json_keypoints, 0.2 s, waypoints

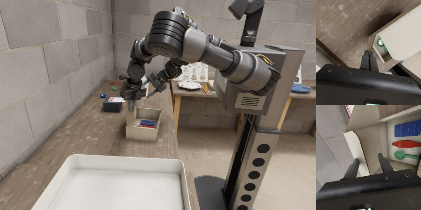R 531 -29 224, 73 -1 -69, -69 2 -73, 56. L 564 145 197, 14 -16 -98, -74 -67 0, 2. Base. Camera 378 933 581, 7 -91 -41, -99 -10 5
{"right": {"points": [443.9, -27.3, 306.2, 557.1, -29.4, 251.4, 505.2, -28.2, 196.3]}, "left": {"points": [546.7, 163.9, 314.6, 555.9, 137.4, 197.4, 572.2, 152.2, 197.4]}, "base": [0.0, 0.0, 0.000]}

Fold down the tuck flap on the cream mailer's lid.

{"right": {"points": [480.1, -27.8, 306.6, 566.4, -30.3, 215.2, 499.2, -28.5, 182.3]}, "left": {"points": [547.9, 162.8, 315.0, 556.9, 137.0, 197.7, 571.8, 150.4, 197.6]}, "base": [-0.2, 0.0, -0.001]}
